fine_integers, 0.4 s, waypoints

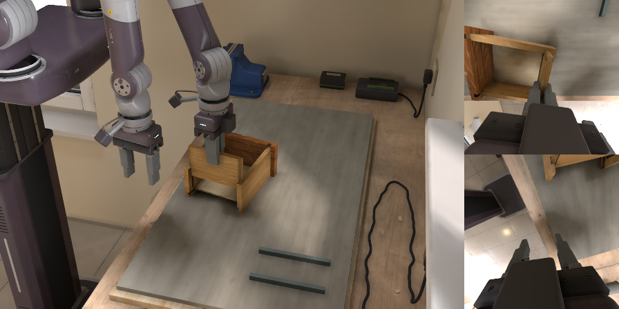R 331 -198 155, 0 0 -100, 98 -20 0, 54. L 465 -89 154, 0 0 -100, -19 -98 0, 11. Base. Camera 798 -1126 846, -23 81 -53, 96 27 -1
33099,-19816,15463,-24289,-19853,-10,5362,46483,-8934,15409,-31243,3073,-63,1117,0,0,0

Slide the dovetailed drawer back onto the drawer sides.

33136,-19828,15455,-24434,-19780,-151,5362,46477,-8924,11872,-31265,3067,-10,0,0,-6,0
